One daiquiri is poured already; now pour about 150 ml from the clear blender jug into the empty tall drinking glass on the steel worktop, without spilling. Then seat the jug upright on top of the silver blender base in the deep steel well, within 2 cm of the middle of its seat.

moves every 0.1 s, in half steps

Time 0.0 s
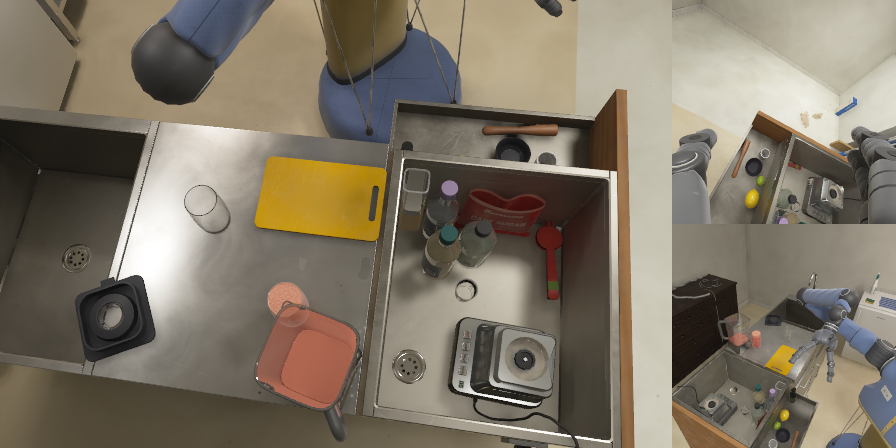C571 R568683416574565483512462408152t500408677i515590678m485590678e428674374

R500498504
R498498500
R491496493e463512513
R478496476504502500500e436524524
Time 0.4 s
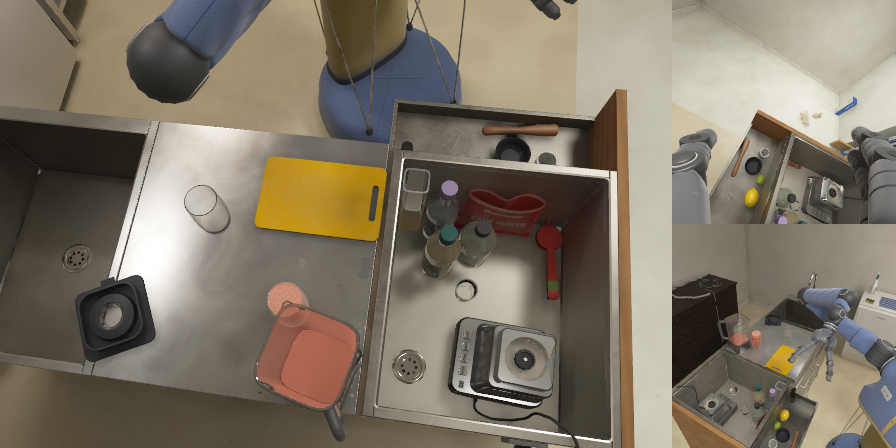C571 R567683415574565483512462408152t500408677i515590678m485590678e426674375

R460494455508502499500e415544534
R446494439510506499500e403556539
R435496429508510497500e400554549
R432498432508518495500e402548555
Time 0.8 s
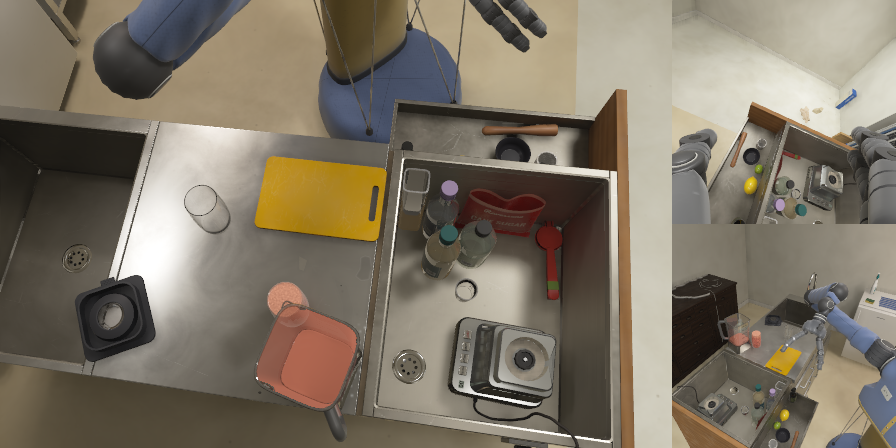C571 R554683400574565483506468405152t500408677i515590678m485590678e408683383

R428500440505526493500
R425502446503532494500
R423502449501534494500
R423504449501536492500
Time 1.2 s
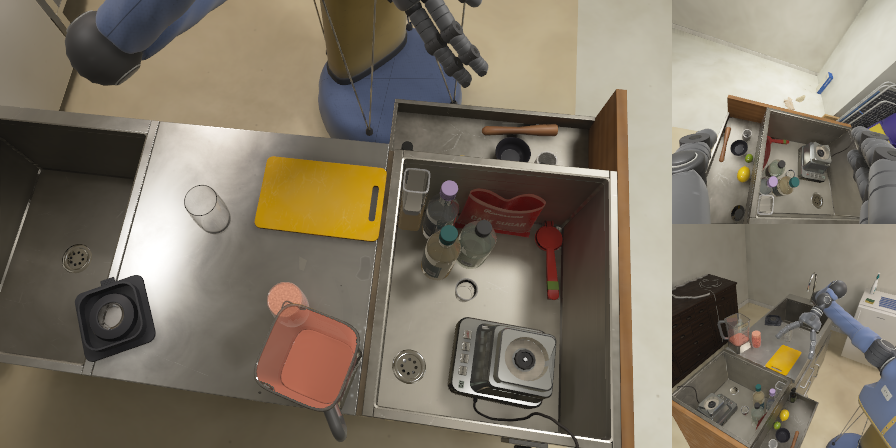C571 R536684387572561468482472406152t500408677i515590678m485590678e391691395

R423504447501536492500
R423504447503536494500
R425504448503536494500
R440502459501530494500
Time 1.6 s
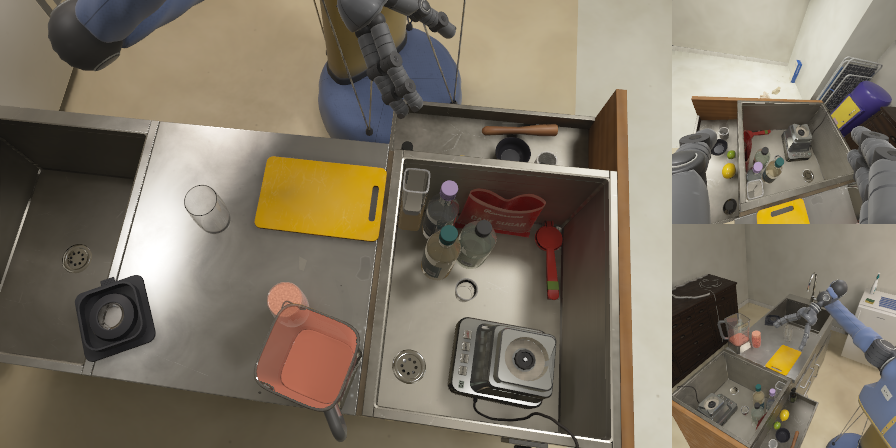C571 R519685375565558451456476413152t500408677i515590678m485590678e379696406

R462500475500520496500
R476498484500512498500
R481498488500510500500
R479498488500512498500
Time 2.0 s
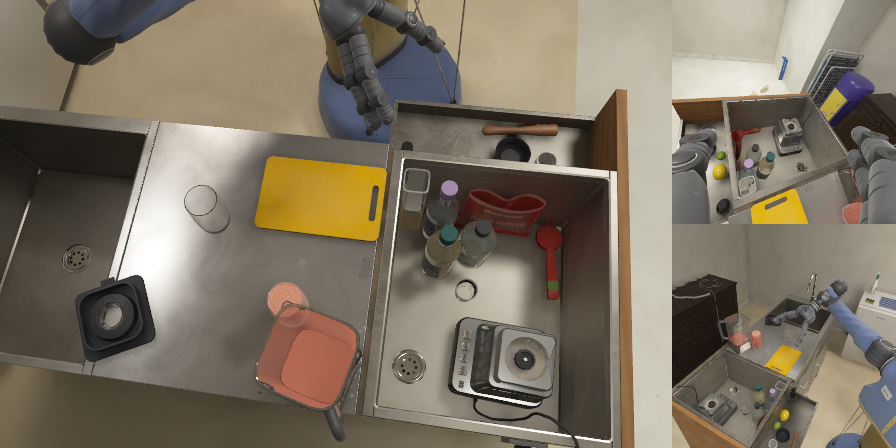C571 R513686371561557446448478418152t500408677i515590678m485590678e375698410

R479498488500512498500
R477500488500510498500
R474502482500514498500
R472502476500518496500e475502536
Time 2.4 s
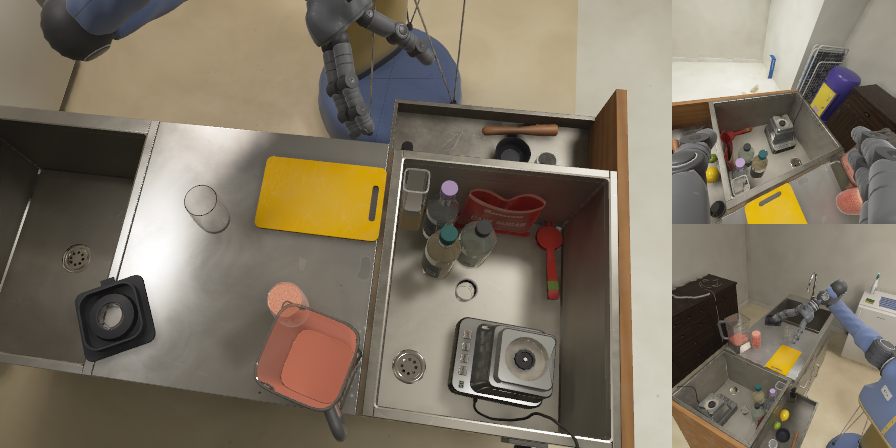C571 R507687366557556440439479423152t500408677i515590678m485590678e373699413

R473504472500520496500e471498539
R473506472500520496500e473496537
R475506470500520496500e479494532
R484506473500518496500e482492526
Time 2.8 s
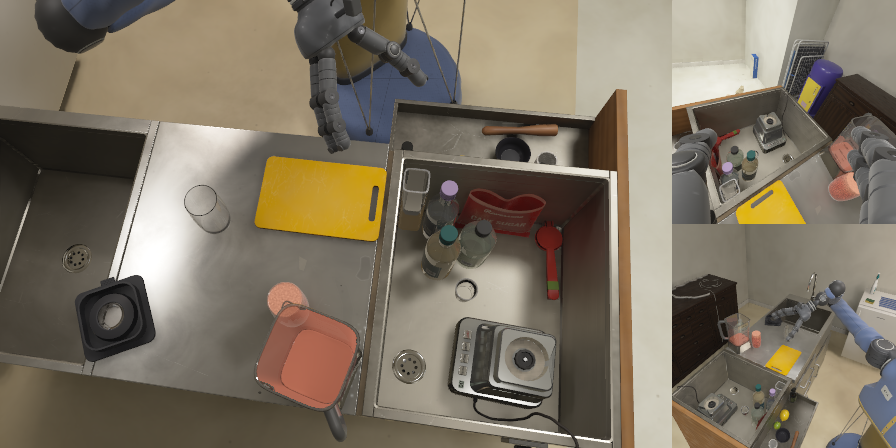C571 R502688359550555433429481432152t500408677i515590678m485590678e370698417

R492508479498518496500e486488521
R494508480498516496500e488486521
R494508482498516496500e488484521
R497506486498512498500e488484519
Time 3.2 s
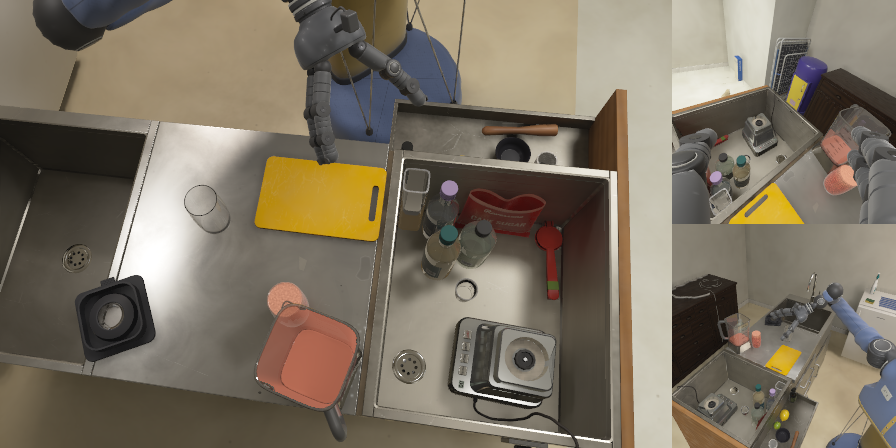C571 R500691354543553427421483441152t500408677i515590678m485590678e370696417

R497504488498510498500e490484519
R497504488498512498500e486480521
R499506488500512498500e484476522
R499504486500512498500e488472519
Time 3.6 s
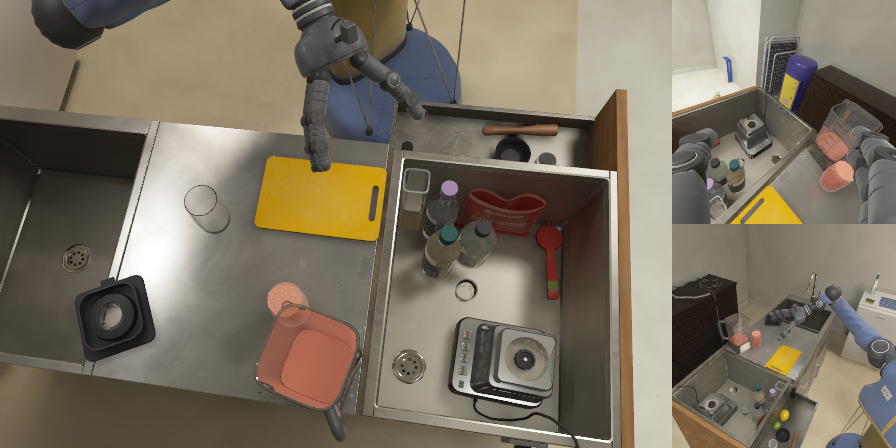C571 R498693351538552423417484447152t500408677i515590678m485590678e371695417

R501502486498512498500e488470519
R501504486498512498500e488466521
R501504488498512498500e490466519
R501502488498510498500e492468519
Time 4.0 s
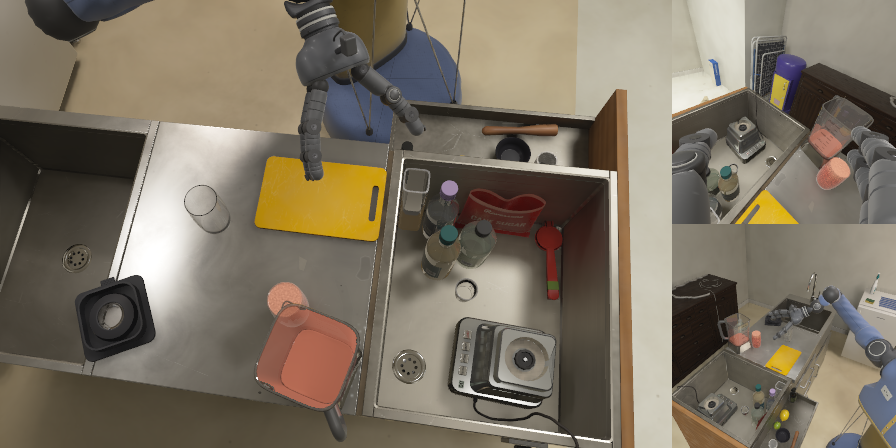C571 R497695347533550420412485455152t500408677i515590678m485590678e371690417

R503504488500510498500e497472510
R501504486500512498500e499468508
R501506486500512498500e499462512
R501506484498514496500e499458514
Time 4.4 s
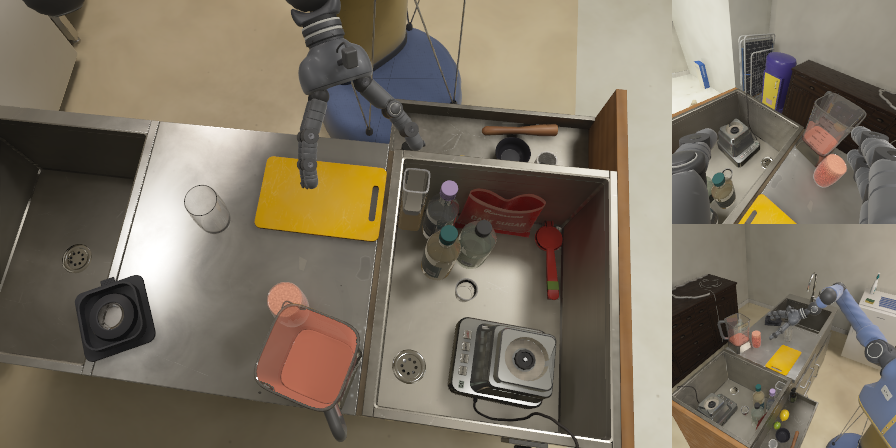C571 R496697342526549417408486463152t500408677i515590678m485590678e370678421

R498506478498516496500e503446516
R496508476498516496500e510438517
R496510476498516496500e513438515
R494512472498520496500e521426510
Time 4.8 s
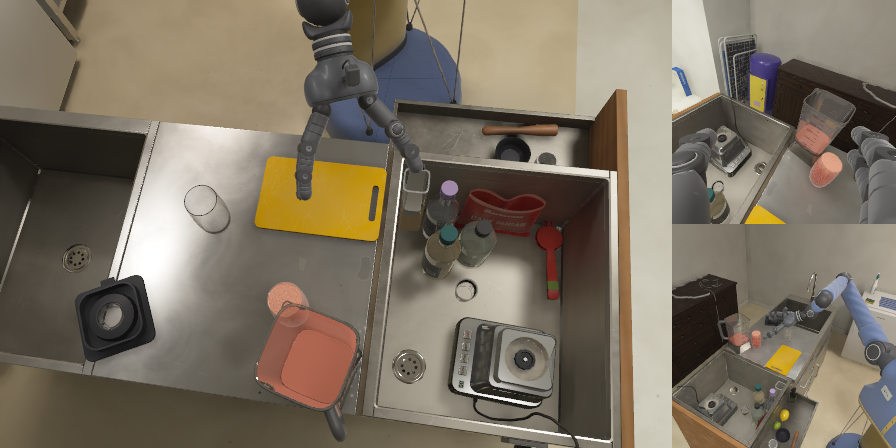C571 R495699336516547413404488475152t500408677i515590678m485590678e374658426

R491514469499522494500e537410511
R491514467497522494500e551400512
R491514465497524494500e567396504
R491516463497526494500e577412487
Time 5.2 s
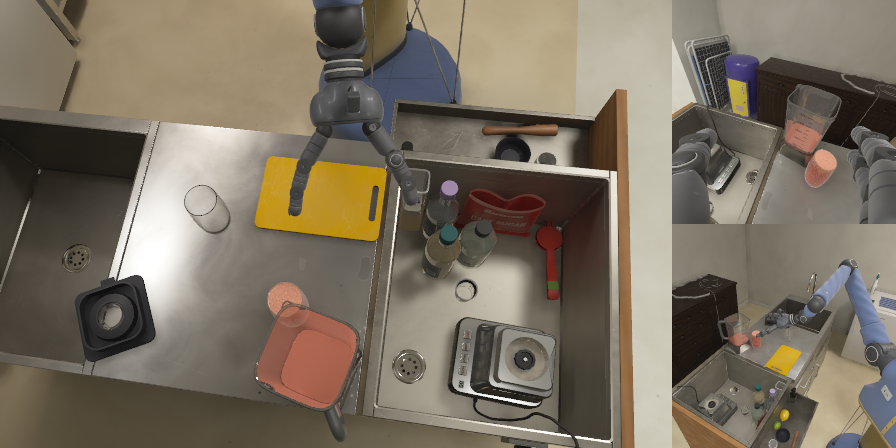C571 R492703328502545411401492493152t500408677i515590678m485590678e388632428

R490518459497526494500e582434473
R488520457497528494500e585450462
R488520457497528494500e590456456
R490520457497528494500e592464454
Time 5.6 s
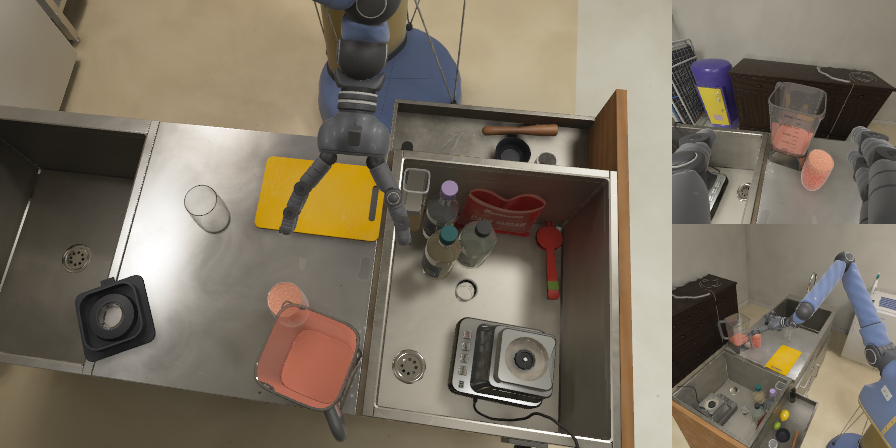C571 R489708317486544411401497514152t500408677i515590678m485590678e409617420

R490518459497528494500e590472456
R493512468498522496500e569486464
R497506484498514498500
R496502496
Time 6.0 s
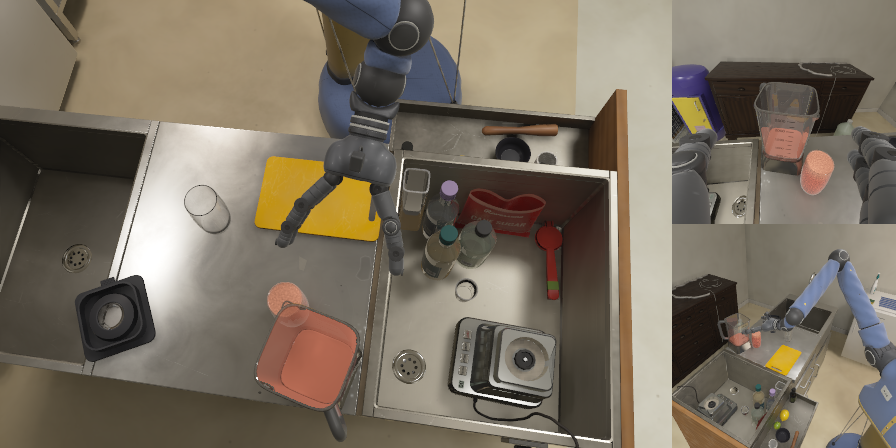C571 R487711311475543414404500528152t500408677i515590678m485590678e425612413

hold
hold
R502496504
hold
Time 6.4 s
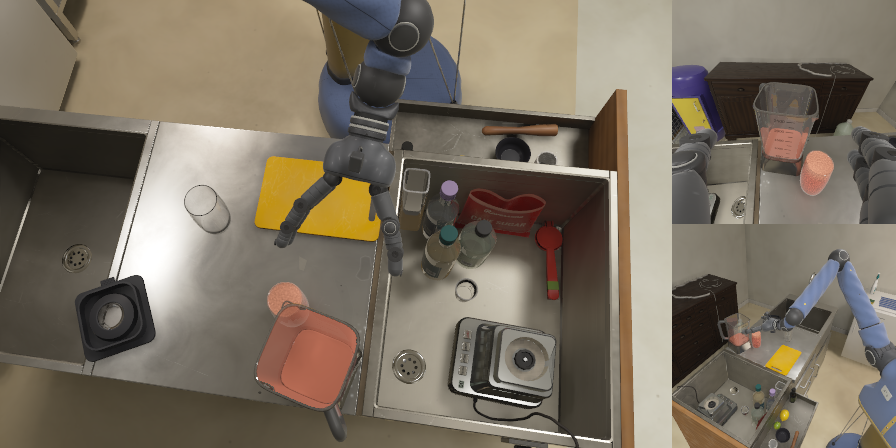C571 R487711311475543413404500528152t500408677i515590678m485590678e425612413

hold
hold
R499494506
hold
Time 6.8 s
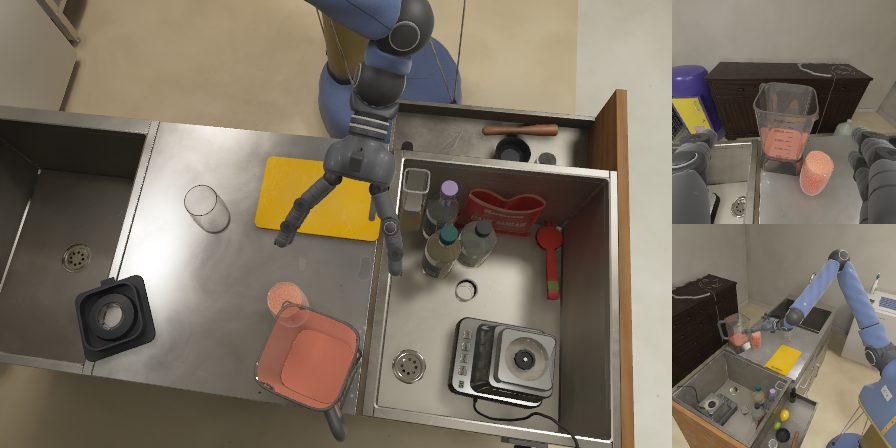C571 R487711311475543413404500528152t500408677i515590678m485590678e425612413

hold
hold
R500500500
R499506494498502500500
R496520482496504502500
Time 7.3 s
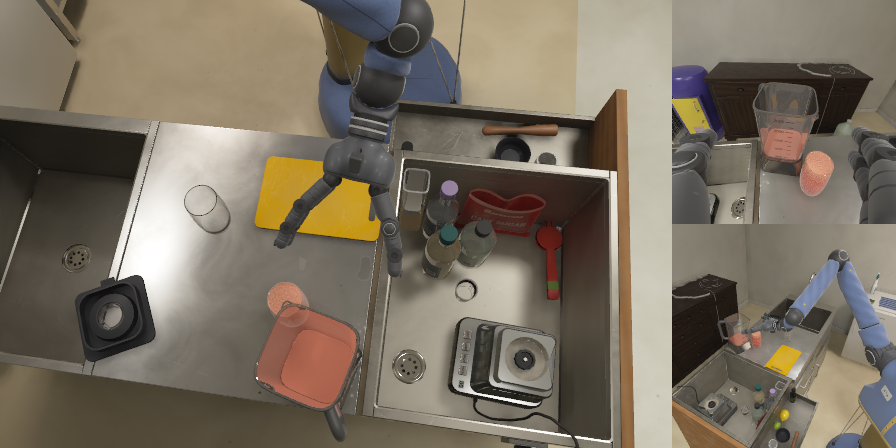C571 R487712310474543413404500529152t500408677i515590678m485590678e426612412

R496532472494506503500
R495542464494506503500
R492546461492506503500
R490548459490506503500
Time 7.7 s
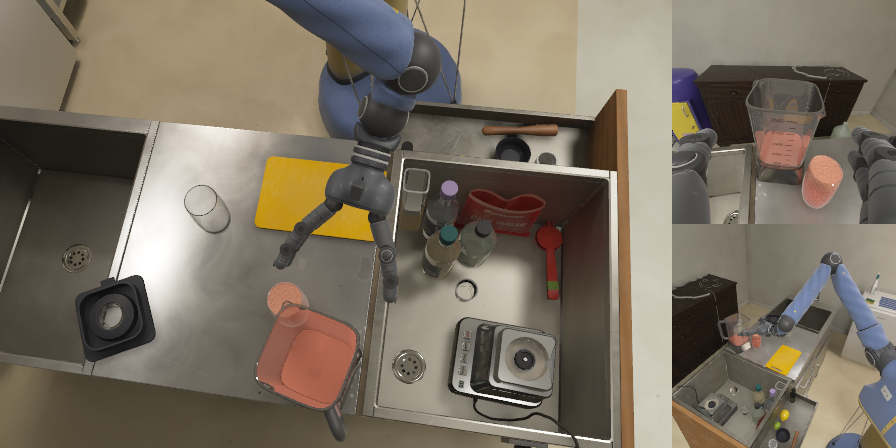C571 R485721302469539413406500533152t500408677i515590678m485590678e436615403

R490546459490506503500
R490542459492506503500
R490534461494504501500
R486522461496502500500
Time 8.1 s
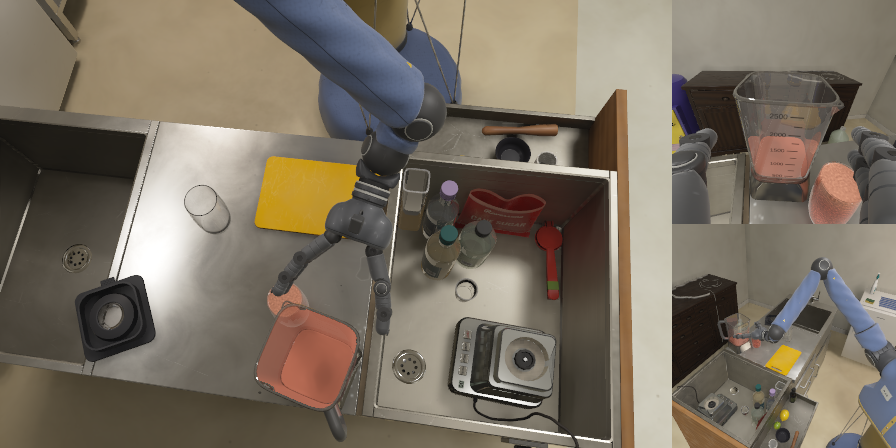C571 R483731292465533412407500537152t500408677i515590678m485590678e445621394

R485512463498502500500
R485508463
R485504463
R485502467
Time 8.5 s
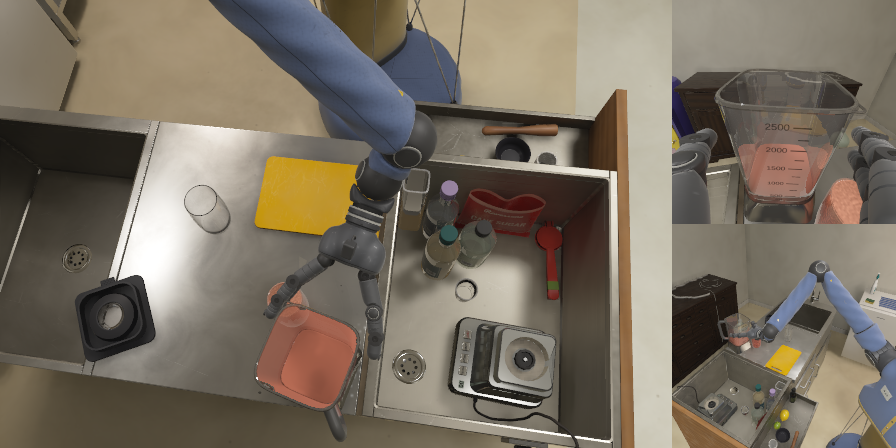C571 R479734283463532413408500539152t500408677i515590678m485590678e443625391

R490500473
R494500482
R497498492
hold
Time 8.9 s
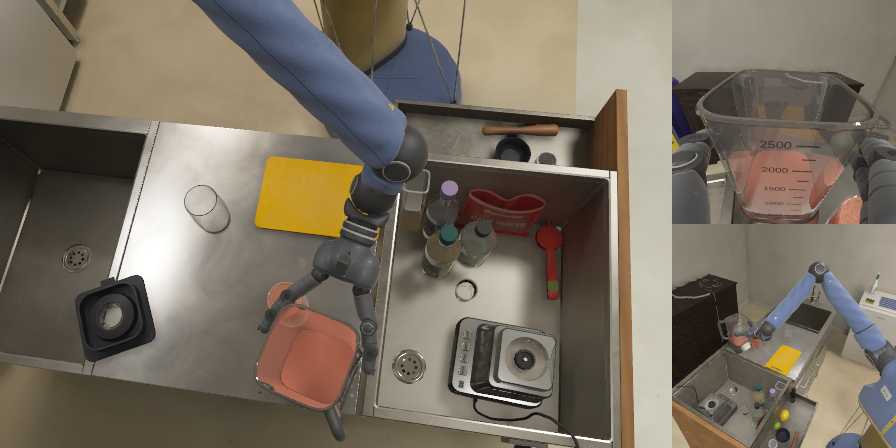C571 R477734278464533413408500538152t500408677i515590678m485590678e441627391

hold
R500496504
Rt500505500i500495500m500495500
hold
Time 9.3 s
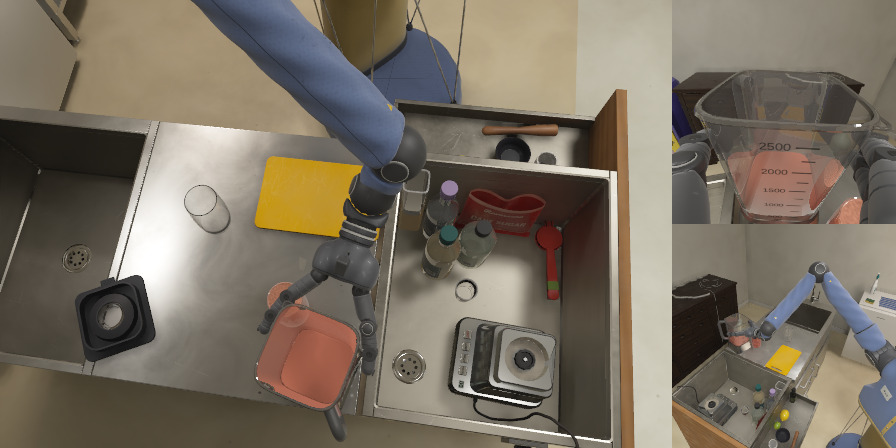C571 R477734278464533413408500538152t500409677i515589678m485589678e440627391

Rt500504500i500496500m500496500
Rt500504500i500496500m500496500
Rt500504500i500496500m500496500
Ri500496500m500496500
Rt500503499i500496499m500496499
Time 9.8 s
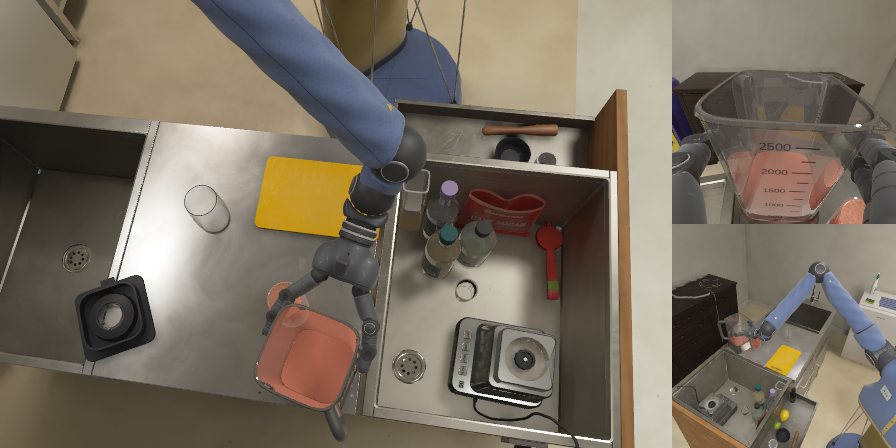C571 R477734278464533413408500538139t500418677i515580678m485580678e440627391

Rt500503500i500496500m500496500
Rt500503500i500496500m500496500
Rt500503500i500495500m500495500
Rt500503500
Rt500503500i500501500m500496500
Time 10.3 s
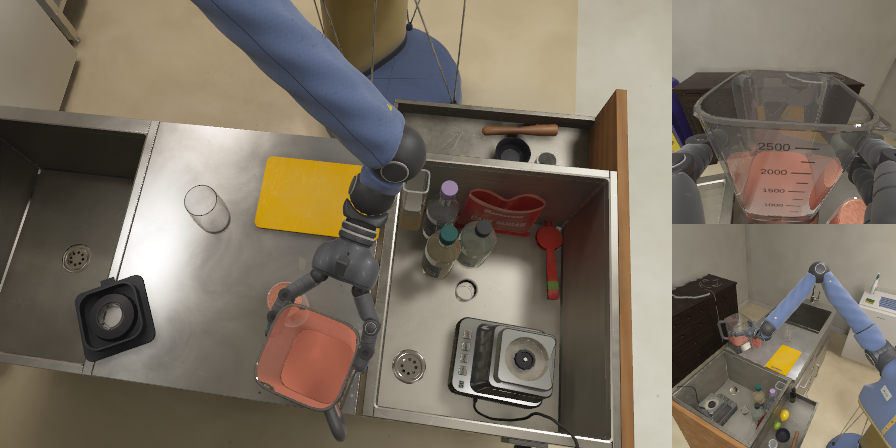C571 R477734278464533413408500538131t500422677i515576678m485574678e440627391

Rt500503500m500501500
Rt500505501i500494501m500495501
Rt500518503i500482502m500484502
Rt500530502i500473502m500473502
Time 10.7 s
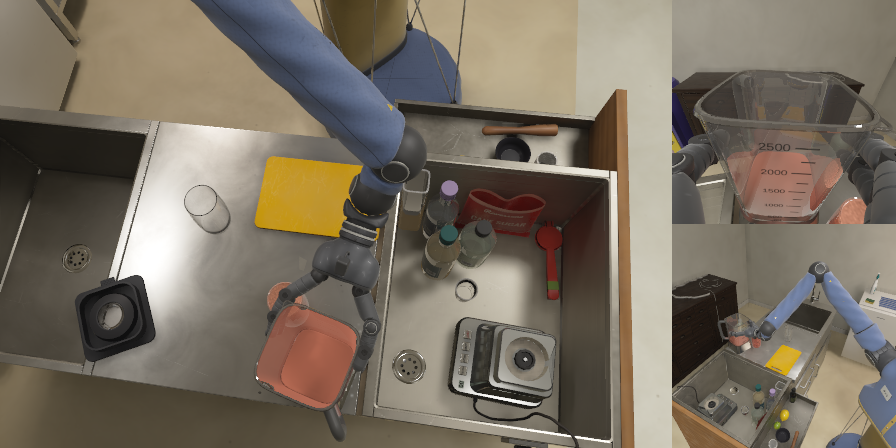C571 R477734278464533413408500538128t500424677i515576678m485574678e440627391

Rt500534501i500471502m500471501
Rt500535500i500470501m500471501
R500496502m500471501
R500494498502500500500
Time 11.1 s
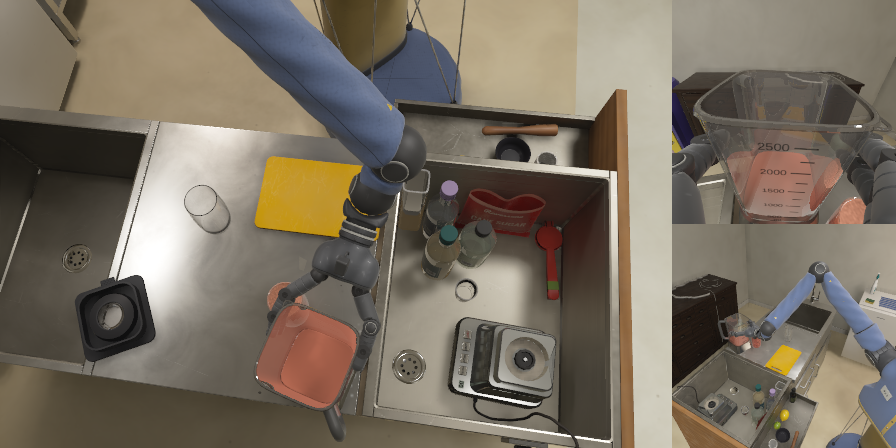C571 R477734278464533413408500538126t500425677i515574678m485573678e440627391

R497490492504500500500i500471502
R495486484508500497500
R492482481512498495500
R490478477514498495500
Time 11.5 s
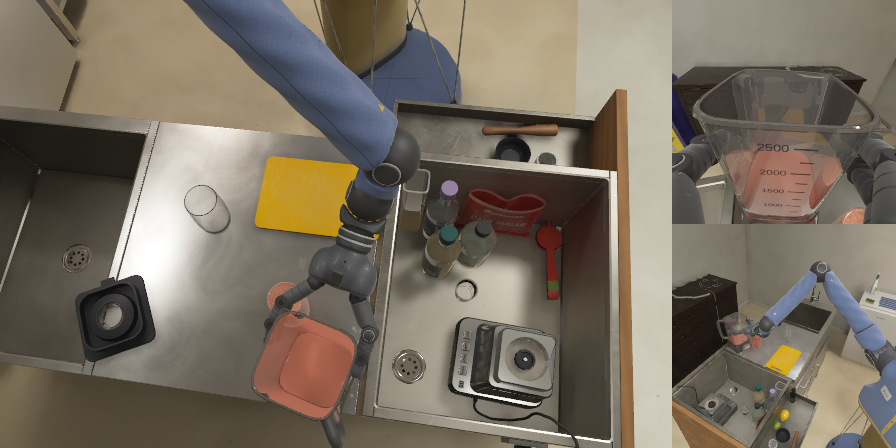C571 R476733274465539415408500538126t500425677i515574678m485572678e436627393

R490478473516500495500
R490476473516500495500
R492470477513500493500
R490462479511500493500
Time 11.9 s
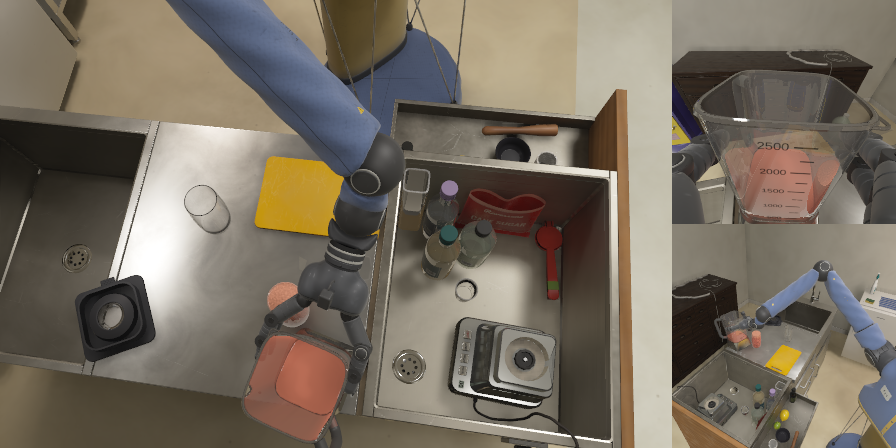C571 R473730268467550420408500538126t500425677i515574678m485572678e430628396

R495442484508500495500e481500510
R498414496e485490515
R502398502e492478521
R502394504
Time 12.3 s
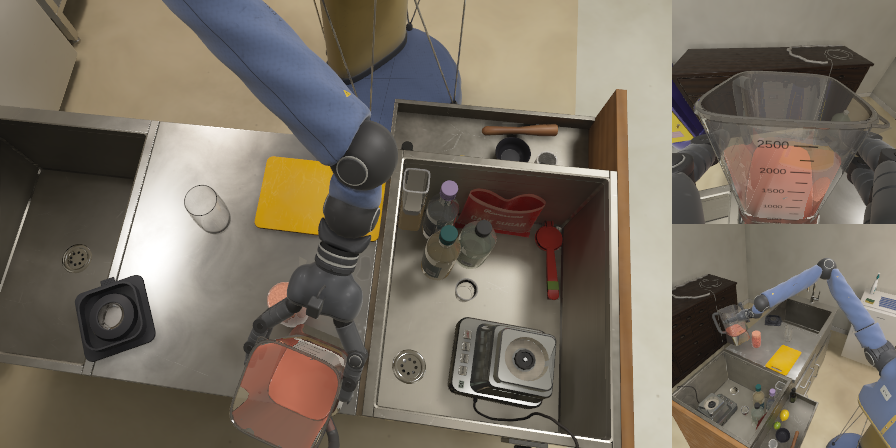C571 R472716265468554423408500538126t500425677i515574678m485572678e427624400

R502394504
R502394504498500500500
R500394504
R502396504
